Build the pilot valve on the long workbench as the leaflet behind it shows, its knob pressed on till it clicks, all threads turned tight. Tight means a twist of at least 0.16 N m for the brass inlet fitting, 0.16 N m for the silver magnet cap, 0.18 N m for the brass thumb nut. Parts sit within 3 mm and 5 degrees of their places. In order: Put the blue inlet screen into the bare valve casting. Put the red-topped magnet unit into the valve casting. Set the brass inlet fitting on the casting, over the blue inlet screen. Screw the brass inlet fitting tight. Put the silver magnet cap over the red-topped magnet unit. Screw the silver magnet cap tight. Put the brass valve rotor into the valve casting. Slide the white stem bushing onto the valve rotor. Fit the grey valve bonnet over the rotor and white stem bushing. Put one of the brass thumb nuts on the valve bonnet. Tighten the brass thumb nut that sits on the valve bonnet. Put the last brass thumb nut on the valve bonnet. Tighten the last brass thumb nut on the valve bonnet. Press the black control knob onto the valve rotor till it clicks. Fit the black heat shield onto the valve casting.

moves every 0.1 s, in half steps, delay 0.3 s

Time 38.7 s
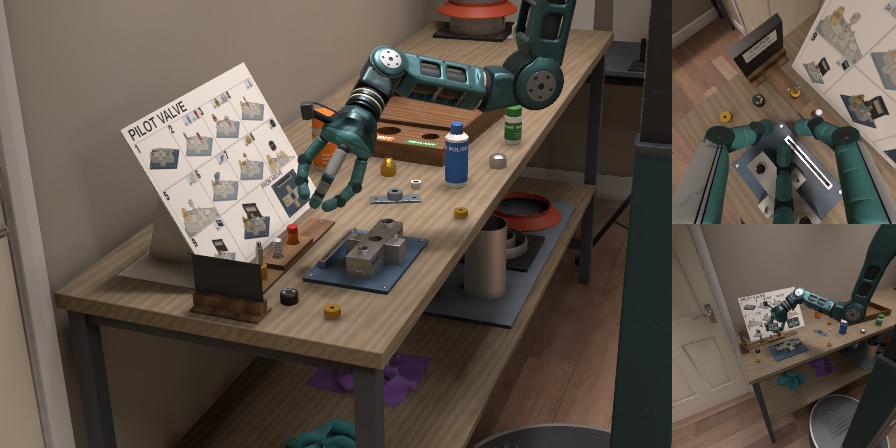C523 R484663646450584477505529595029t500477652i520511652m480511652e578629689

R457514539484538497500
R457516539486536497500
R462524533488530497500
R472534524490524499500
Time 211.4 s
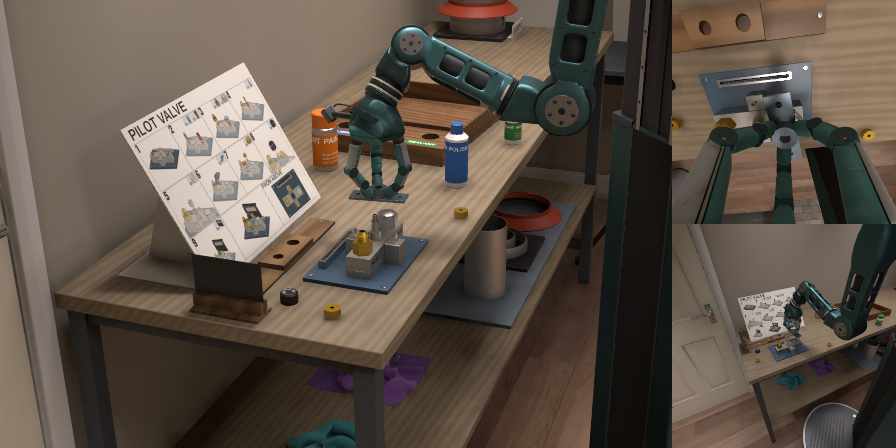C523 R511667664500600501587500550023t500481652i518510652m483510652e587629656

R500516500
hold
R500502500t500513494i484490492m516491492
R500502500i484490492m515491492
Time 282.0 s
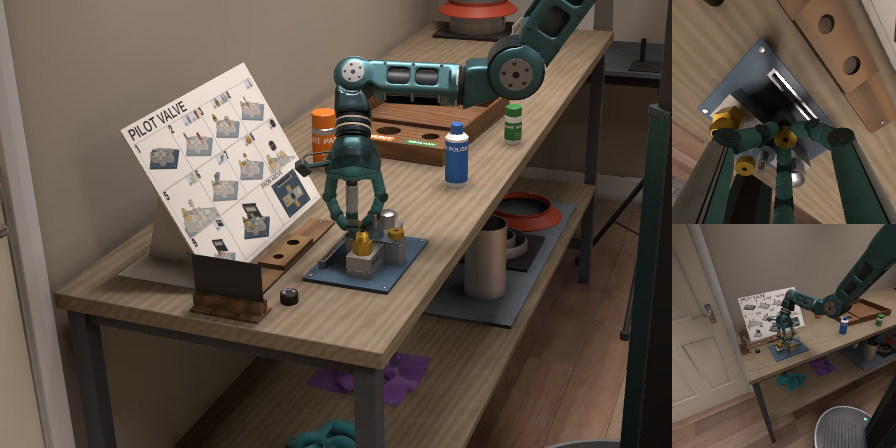C523 R501680658500600500513500599019t500484652i516509652m484509651e568618667

Rt501513493i482489489m517493492
Rt501513493i482489489m517494492
Rt500510495i486491492m513495494
R503502503t500503499i495497498m505498498
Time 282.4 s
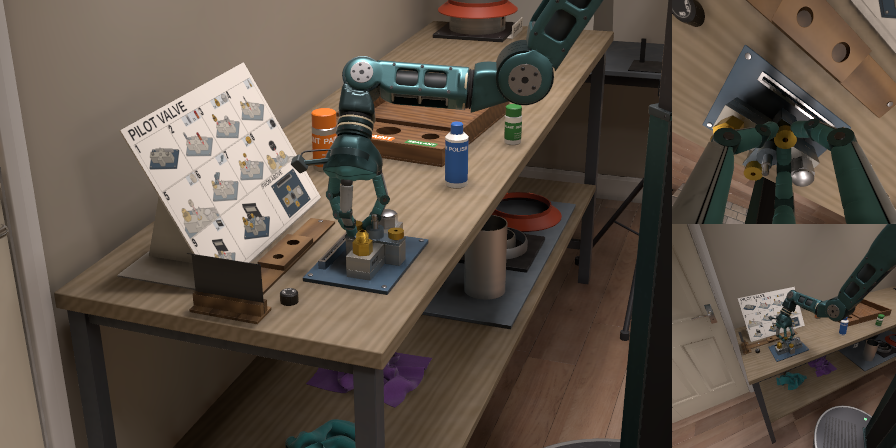C523 R501680658499600500528500596019t500484652i516509651m484509651e571619666

R502498504t500499500i501500500m499500500
R502498504500498500500t500499500i501501500
Rt500499500i501501500m498501500
Rt500499500i502501500m498501500
R500500500500492500500t500495499i504502500m496503500
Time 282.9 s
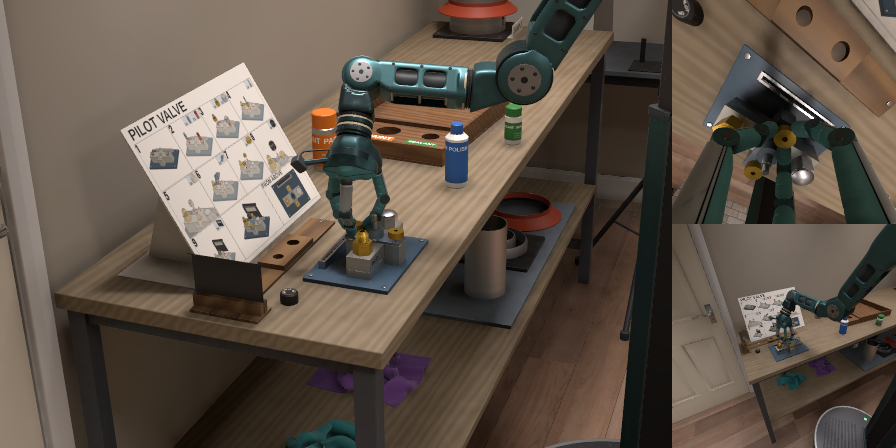C523 R501680658500600500528500596021t500482652i517510652m483510651e571619666

R500500500500458500500t500494499
R500500500500422500500t500495500m498501501
R498500499500398500500
R498500499500400500500t500501501i499499501
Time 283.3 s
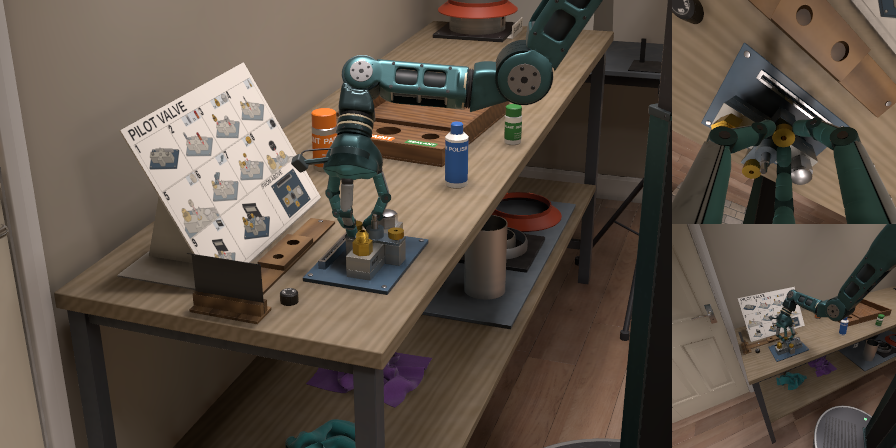C523 R501680658500600500527500596025t500480653i518511652m481511651e571619666

R498498499498434499500t500504500i497498500m504498500
R500498500500480497500t500505500
R502500501501538498500t500501499m502499499
R500500500502582501500t500505499i494496498m506497498
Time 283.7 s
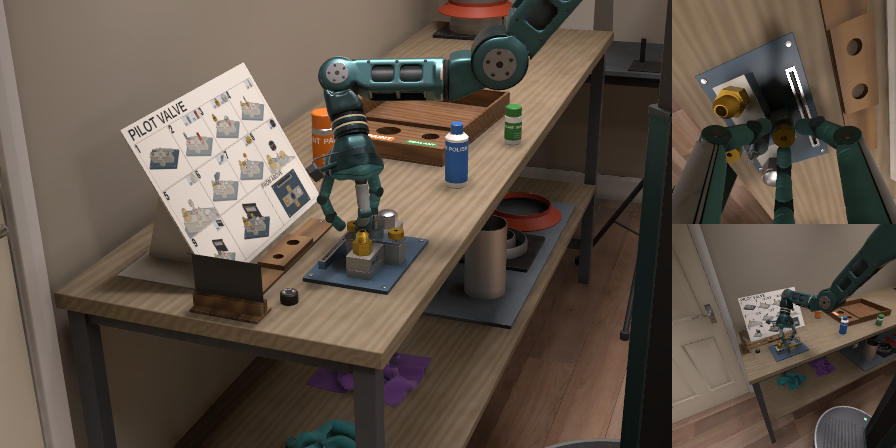C523 R501680658499600500465500594033t500474652i521512652m478512652e560612667

R503500500500606500500t500501500i499500500m501499500
R501498498499602502500t500503499i498499499m503498499
R501500498499566502500t500501500i500500499m501500500
R500500500499518502500t500499500i501501500m499501500
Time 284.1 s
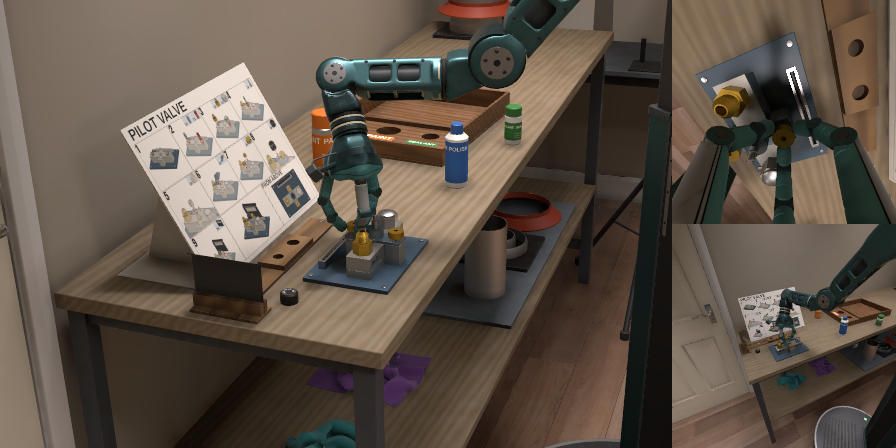C523 R501680658500600501480499598025t500478652i518510652m482510652e562613667

R500500500500460500500t500497501i503502501m497502501
R497502500500414500500
R497500500500388500500
R498498499500390500500t500503500i498499500m502499500
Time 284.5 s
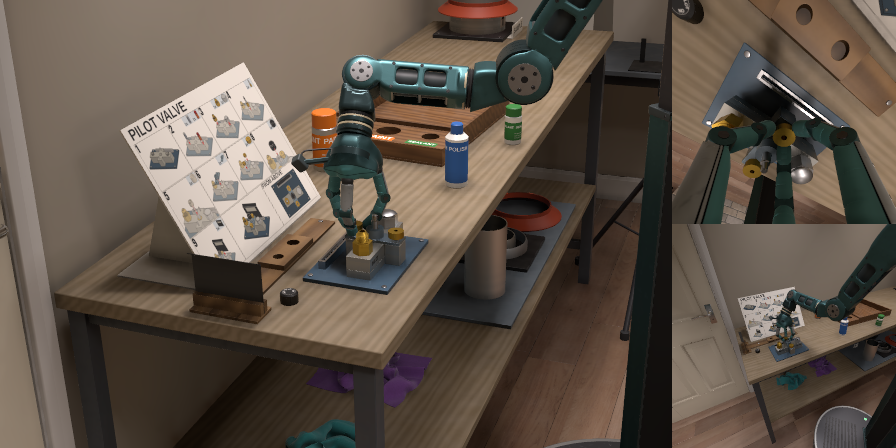C523 R501680658500600500526500596024t500480652i518510651m483510652e571619666

R501498498500428500500t500503499i497498499m503498499
R501500498500480500500t500507498i492495497m508495497
R502500501501542498500t500501500i499500500m501499500
R500500500500588500500t500504499i497498499m505497498
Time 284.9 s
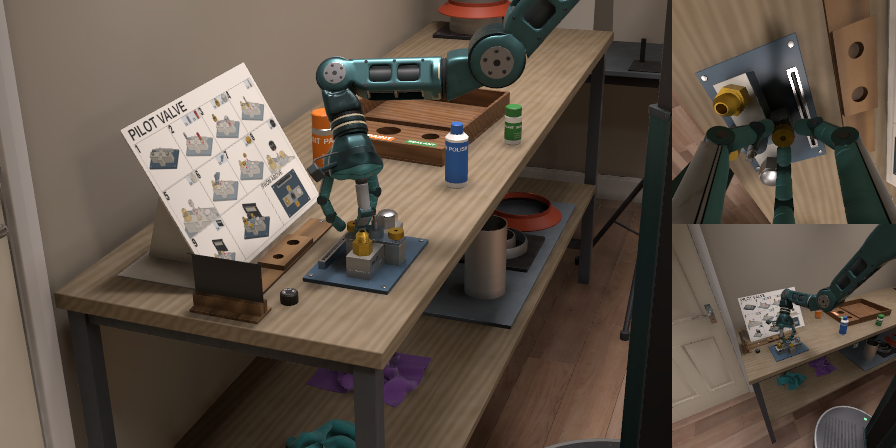C523 R501680658500600500469500595029t500477653i520511652m481511652e559611667

R500500500500612500500t500507497i493496497m509495496
R500500500500608500500t500506497i494496497m507496497
R500498500499570502500t500501499i498499499m501499499
R501498498499522502500t500498500i501501500m498501500
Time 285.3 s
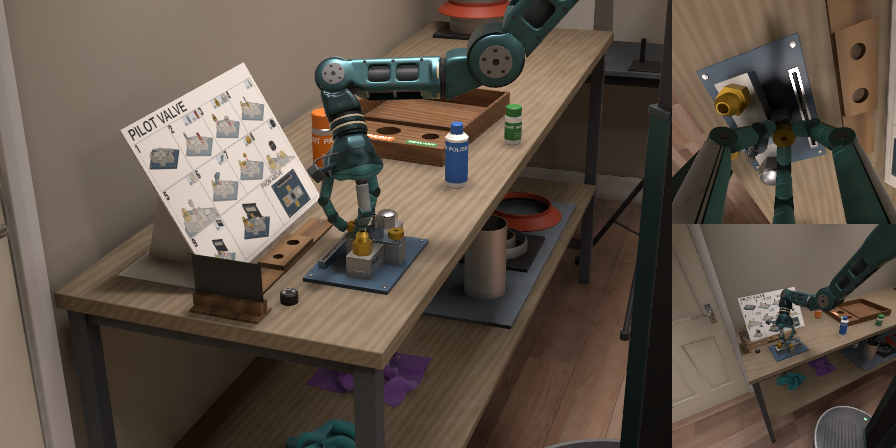C523 R501680658500600501467500595023t500480652i517510652m483510652e561613667

R500500500500460500500t500498500i502501500m498501500
R502500501500412500500t500497500i502501500m498501500
R500500500500388500500i502501500m498501500
R498500499500392500500t500502501i499500501m501500501
